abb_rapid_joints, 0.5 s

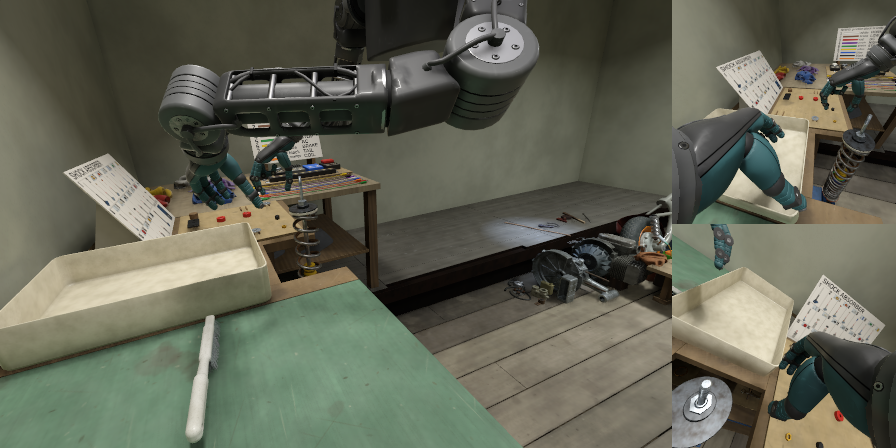R joints -1 29 -47 124 -14 -83 62, 369 -105 988, -1 0 -100, 99 -15 -1, 51, tips 15 14 124, 24 80 125, 6 80 126, -10 40 66. L joints 28 32 -35 84 84 -75 -29, 480 129 1032, -43 -25 -87, -51 86 0, 91, tips 15 6 124, 21 -99 125, 4 -100 125, -13 -99 121. Torso joints 571. Base. Camera 517 737 1182, -33 -88 -35, -93 37 -7
T_ROB_R: MoveAbsJ [-1.0,29.0,-47.5,123.9,-13.9,-83.5,62.2], vmax, fine, tool0;
T_ROB_R: g_MoveTo 50.8;
T_ROB_R: Set_thumb [15.2,14.0,124.2];
T_ROB_R: Set_index [23.6,80.0,125.0];
T_ROB_R: Set_middle [6.2,79.7,125.6];
T_ROB_R: Set_ring [-9.7,39.9,66.0];
T_ROB_L: MoveAbsJ [27.7,32.3,-35.0,84.3,84.2,-75.3,-29.0], vmax, fine, tool0;
T_ROB_L: g_MoveTo 90.6;
T_ROB_L: Set_thumb [15.0,6.1,124.1];
T_ROB_L: Set_index [20.9,-99.3,125.1];
T_ROB_L: Set_middle [4.4,-99.8,124.9];
T_ROB_L: Set_ring [-12.7,-99.5,121.5];
Set_torso [571.0];
Set_base [0.0,0.0,0.0];

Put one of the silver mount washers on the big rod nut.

T_ROB_R: MoveAbsJ [0.0,41.1,-42.0,109.3,-1.1,-57.1,57.3], vmax, fine, tool0;
T_ROB_R: g_MoveTo 50.7;
T_ROB_R: Set_thumb [15.4,14.1,124.2];
T_ROB_R: Set_index [23.6,80.2,125.0];
T_ROB_R: Set_middle [6.2,79.8,125.5];
T_ROB_R: Set_ring [-9.7,39.9,66.1];
T_ROB_L: MoveAbsJ [27.7,32.3,-35.0,84.2,84.2,-75.3,-29.1], vmax, fine, tool0;
T_ROB_L: Set_thumb [14.9,6.3,124.2];
T_ROB_L: Set_index [20.9,-99.5,125.2];
T_ROB_L: Set_middle [4.5,-100.1,125.1];
T_ROB_L: Set_ring [-12.7,-99.4,121.5];
